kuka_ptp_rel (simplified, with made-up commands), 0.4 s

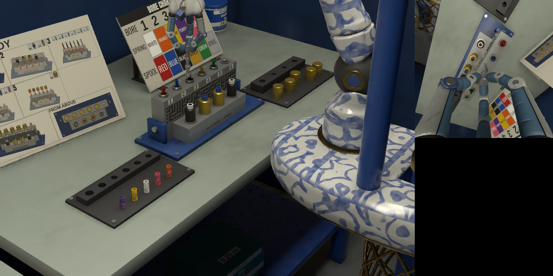R joints -15 18 -8 95 3 67 6, 504 65 249, 0 0 -100, 100 1 0, 12, tips 0 -14 146, 13 7 146, -11 6 146. Torso joints 541. Base. Camera -531 1280 938, 54 -67 -52, -78 -62 -1

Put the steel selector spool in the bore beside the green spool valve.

PTP_REL {A1 8.96, A2 0.15, A3 -3.04, A4 -2.81, A5 0.91, A6 2.78, A7 -12.05}
GRIP(0.0)
SET_index({index_x 0.1, index_y -1.2, index_z -0.4})
SET_middle({middle_x 0.7, middle_y 1.2, middle_z 1.3})
